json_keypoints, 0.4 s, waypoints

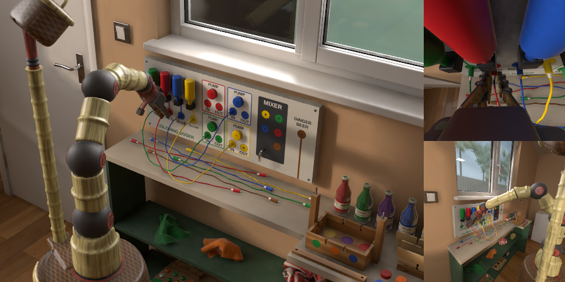R 565 483 165, 52 34 -78, 40 -91 -13, 12. Base. Camera -512 -1530 1346, 47 73 -50, 84 -54 0
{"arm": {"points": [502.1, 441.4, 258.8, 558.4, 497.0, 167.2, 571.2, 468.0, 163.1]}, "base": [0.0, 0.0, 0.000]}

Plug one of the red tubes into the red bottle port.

{"arm": {"points": [501.8, 440.7, 259.1, 556.8, 500.3, 168.4, 572.9, 463.9, 163.2]}, "base": [-0.2, -0.2, 0.000]}
